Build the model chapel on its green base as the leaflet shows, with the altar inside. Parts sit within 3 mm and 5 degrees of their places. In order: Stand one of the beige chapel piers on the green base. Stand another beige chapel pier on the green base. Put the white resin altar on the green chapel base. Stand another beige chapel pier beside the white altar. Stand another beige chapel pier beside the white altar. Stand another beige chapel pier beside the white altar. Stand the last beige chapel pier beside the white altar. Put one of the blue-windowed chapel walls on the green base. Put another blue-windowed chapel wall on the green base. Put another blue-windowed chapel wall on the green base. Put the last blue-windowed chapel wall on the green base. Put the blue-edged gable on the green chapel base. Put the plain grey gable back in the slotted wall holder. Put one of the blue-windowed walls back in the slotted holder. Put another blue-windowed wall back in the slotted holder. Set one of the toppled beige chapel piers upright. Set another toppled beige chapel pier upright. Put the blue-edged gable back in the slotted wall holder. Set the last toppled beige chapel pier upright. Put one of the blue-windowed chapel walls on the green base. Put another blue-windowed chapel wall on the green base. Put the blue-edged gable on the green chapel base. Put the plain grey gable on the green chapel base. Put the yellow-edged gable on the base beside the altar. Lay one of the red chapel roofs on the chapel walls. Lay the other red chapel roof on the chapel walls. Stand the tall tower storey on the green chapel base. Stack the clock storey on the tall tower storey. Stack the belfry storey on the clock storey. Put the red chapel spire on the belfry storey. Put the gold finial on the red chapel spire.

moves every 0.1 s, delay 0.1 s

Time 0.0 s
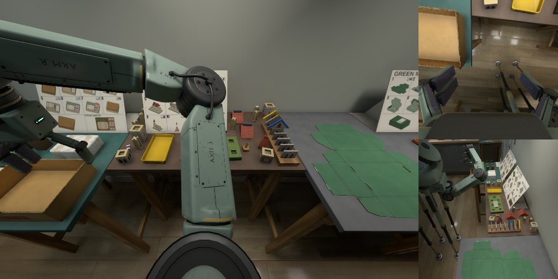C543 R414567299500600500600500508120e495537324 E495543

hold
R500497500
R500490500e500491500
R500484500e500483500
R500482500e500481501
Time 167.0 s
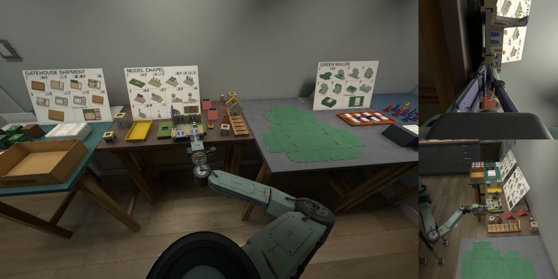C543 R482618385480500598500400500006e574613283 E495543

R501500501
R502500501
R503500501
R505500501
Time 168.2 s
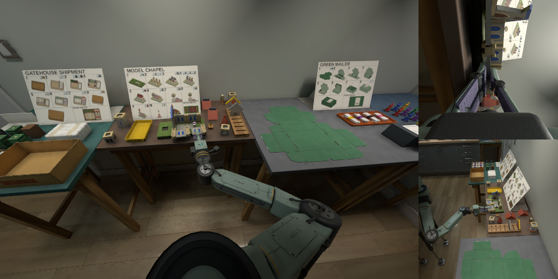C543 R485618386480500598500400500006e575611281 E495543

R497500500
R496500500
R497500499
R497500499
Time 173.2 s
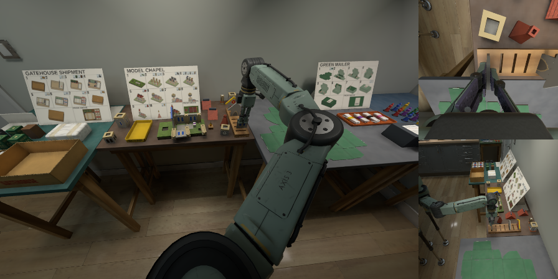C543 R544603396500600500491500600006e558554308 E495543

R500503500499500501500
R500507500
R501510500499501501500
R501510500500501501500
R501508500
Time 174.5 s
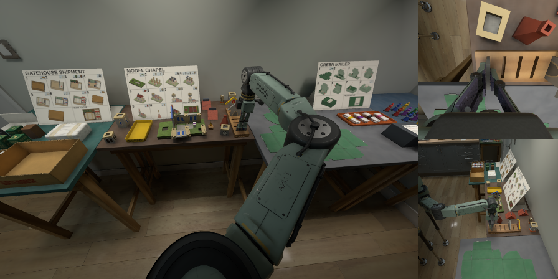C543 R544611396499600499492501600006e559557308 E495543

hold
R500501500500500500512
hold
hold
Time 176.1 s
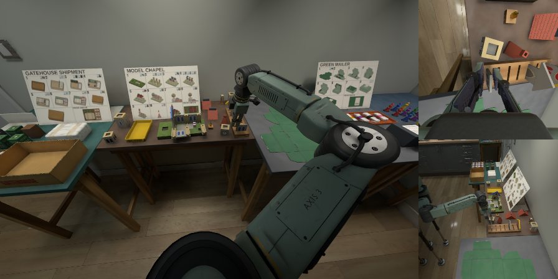C543 R531603391497596528493472596018e570551292 E495543

R470495486520499502500
R469496486520500502500
R470496486520500503500
R469497486520499502500e508501482
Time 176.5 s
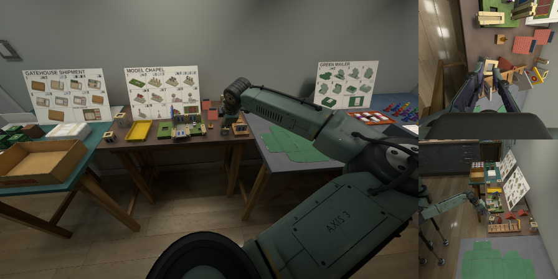C543 R519601385495584554493446584018e576550280 E495543

R470499488519499502500
R470502489519500502500
R468505489520500502500
R466506489520499502500
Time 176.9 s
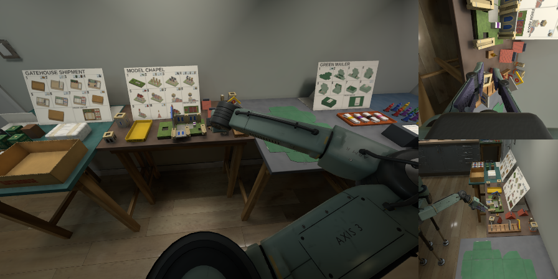C543 R506600380493565575494424565018e579553275 E495543

R465508491520499502500
R466510492520500502500
R465512492521500502500
R466513493520500502500
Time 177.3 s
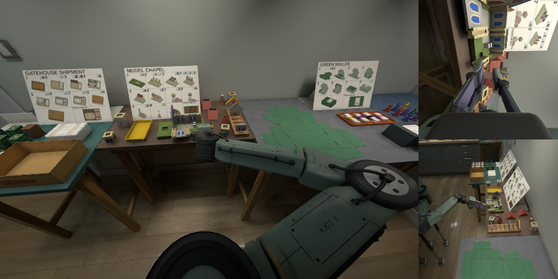C543 R491603376490541591496409541018e580570283 E495543

R464514493521500502500e479549534
R466514493520500501500e476545531
R468515494518500501500e474542528
R473515497514500501500
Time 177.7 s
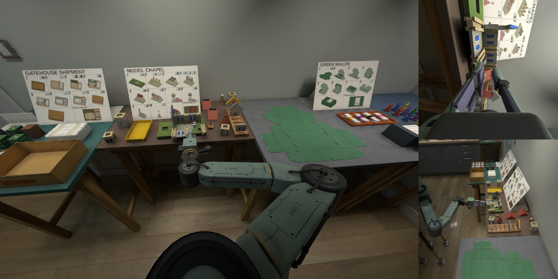C543 R477609373490513599499401513018e572590296 E495543

R478516500509500501500
R483515502
R489513502
R494509502
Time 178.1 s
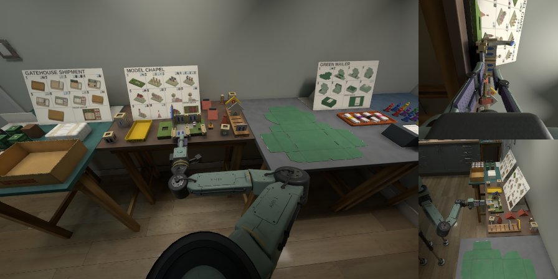C543 R467615372490500599500400500018e563602304 E495543

R496505501
R497503501
hold
R500501501
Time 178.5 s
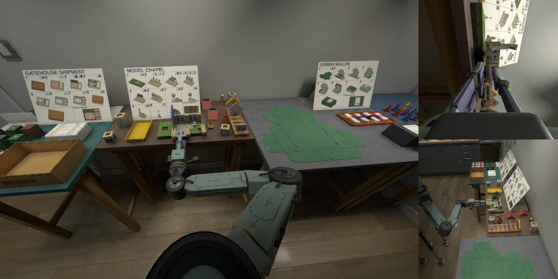C543 R465618373490500599500400500018e561604306 E495543

hold
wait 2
R500500501500498500500
R501500504500497500500
R502500507500495500500
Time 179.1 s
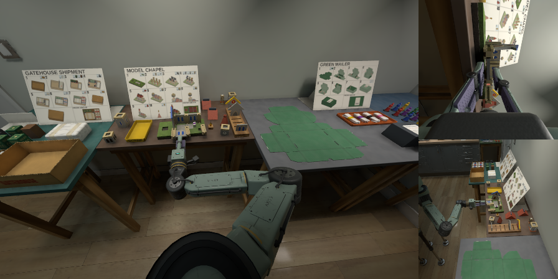C543 R465618373489500599500400500018e561604305 E495543

R502500508500495500500
R501500510500496500500
R499500512e498493503
R498500512
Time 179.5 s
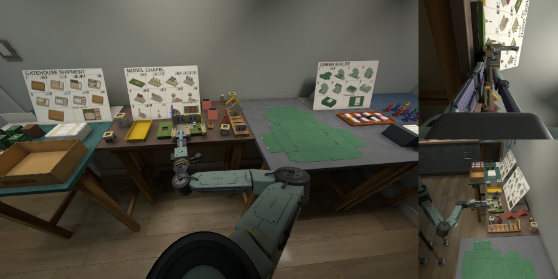C543 R466618376483500598500400500018e564601303 E495543

R498500510
R499500507
R499500504
hold
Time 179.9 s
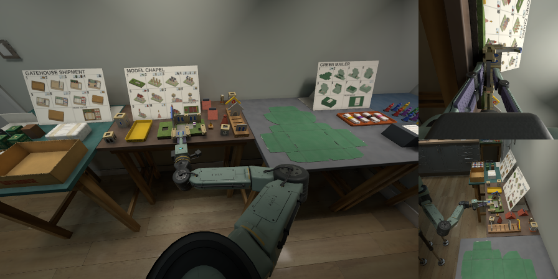C543 R465619381482500598500400500018e563599305 E495543

hold
R500500500500500500482
hold
hold
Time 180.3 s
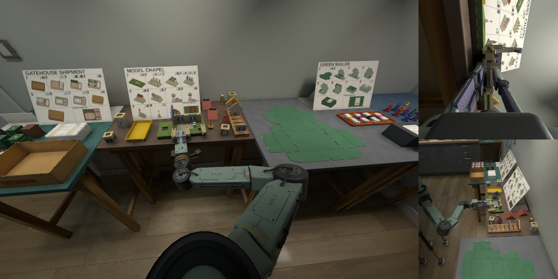C543 R465619381482500598500400500018e563599305 E495543

hold
hold
hold
hold
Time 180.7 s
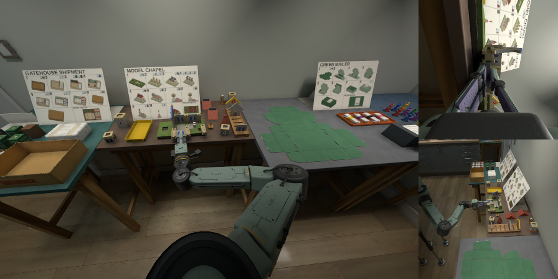C543 R465619381482500598500400500006e563599305 E495543

hold
R500500501
R500500502
R500500503
R500500503
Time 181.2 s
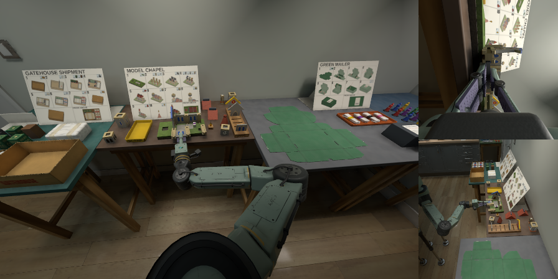C543 R465619382482500598500400500006e563599305 E495543

hold
R501500501
R502500501
R503500501
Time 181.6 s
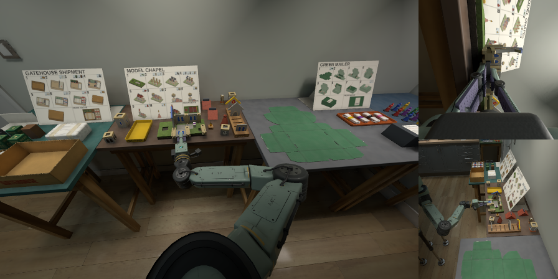C543 R465618382482500598500400500006e563599305 E495543

R505500501
R506500501
R505500501
R504500501
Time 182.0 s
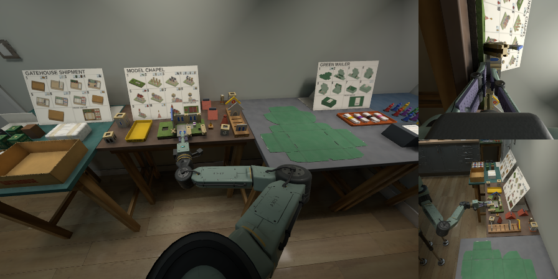C543 R467618383482500598500400500006e564599304 E495543

R504500500
R503500500
hold
hold
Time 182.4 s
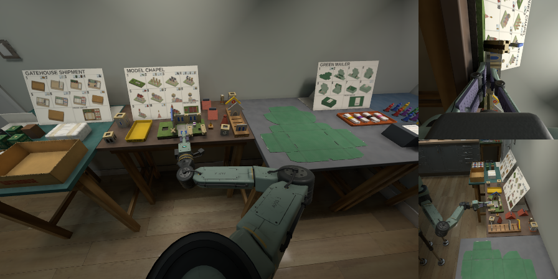C543 R469619383482500598500400500006e565598303 E495543

R499500500
R498500500
R496500500
R496500499
R497500499
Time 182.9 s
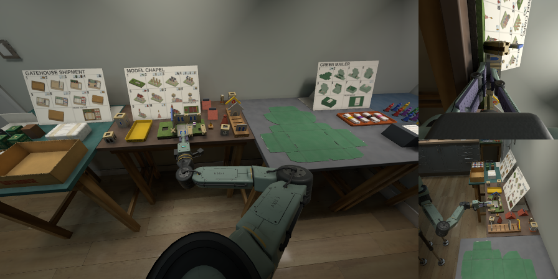C543 R467619383482500598500400500006e565599303 E495543

hold
R499500500
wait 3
R500494499
R500488498
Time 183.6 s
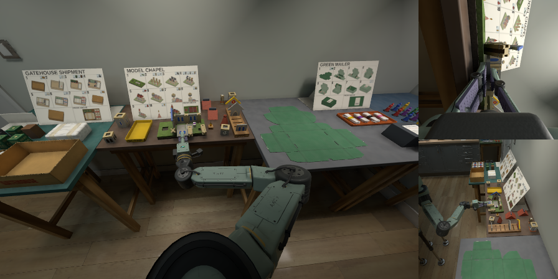C543 R467619383482500598500400500006e564599304 E495543

R501482497
R501479496e503484501
R503480497498500500500e503482500
R507481500496501499500
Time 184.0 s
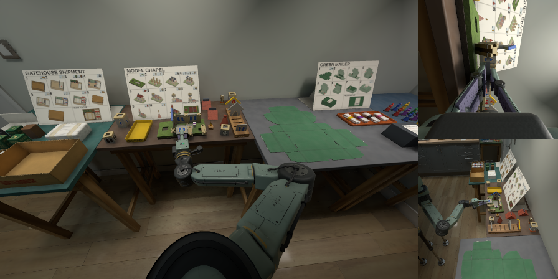C543 R467612381482500598500400500006e565595304 E495543

R516484505491501498500
R525485509486501498500
R530485510483501498500
R532485510481500498500e515445475
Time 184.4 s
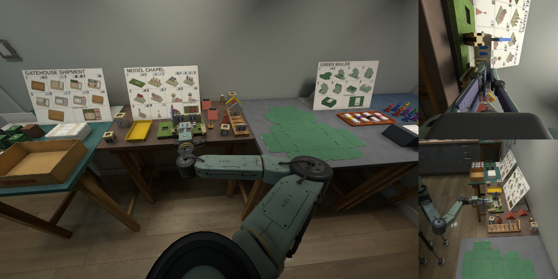C543 R473605383484512598498401512006e570584300 E495543

R532485511481500497500e509439475
R534485512480501497500
R534486511480502497500e501447476
R534488511480501498500e500464480
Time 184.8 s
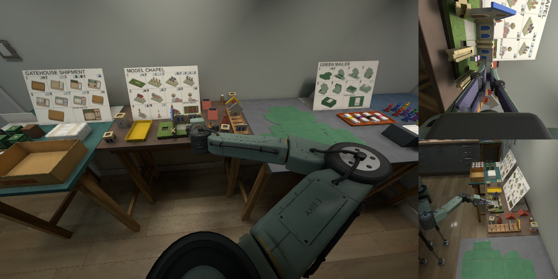C543 R487599388485538591495408538006e574561290 E495543

R532491511481501498500e501484488
R533492512481501498500e501498496
R532496510481501498500e499505504
R533498510480501497500e496500508
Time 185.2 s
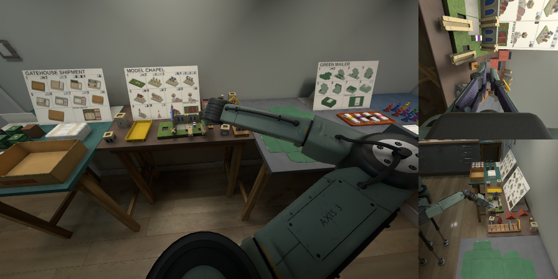C543 R500595392488562578493422562006e575551284 E495543

R532500510480501497500e491494512
R531500510481501497500e489493514
R532501510481501497500e487495518
R532501511481501497500e484497522
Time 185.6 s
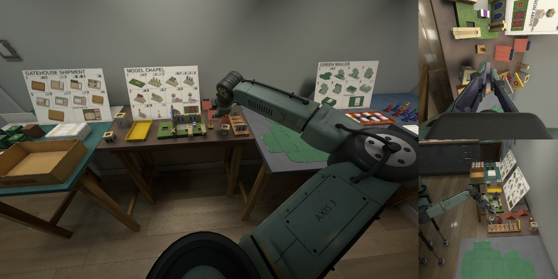C543 R514594397492582557491442581006e572551288 E495543

R533501511481501497500e481498526
R533501511481501497500e478498527
R533500510481501497500
R532500510481502496500
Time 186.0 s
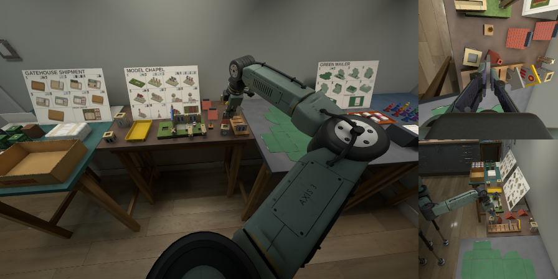C543 R528594401495595532491468594006e565550298 E495543

R531502510482502496500
R527504509484501496500
R520508506488501497500
R513512504493501498500
